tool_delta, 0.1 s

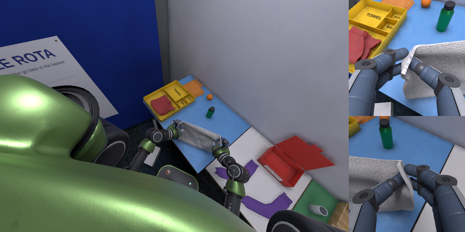R 285 698 227, 34 56 75, 94 -14 -31, 0, tips 0 -8 145, 12 4 147, -12 5 148. L 35 699 342, 34 56 75, 86 15 -49, 0, tips 0 6 145, 12 -6 147, -12 -7 143. Base. Camera 934, 0 87 50, 100 0 0

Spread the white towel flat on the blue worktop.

R502500528500497500501t500523486i500482490m500479489 L501498528499497500500t500482490i500519490m500509496 B500500500
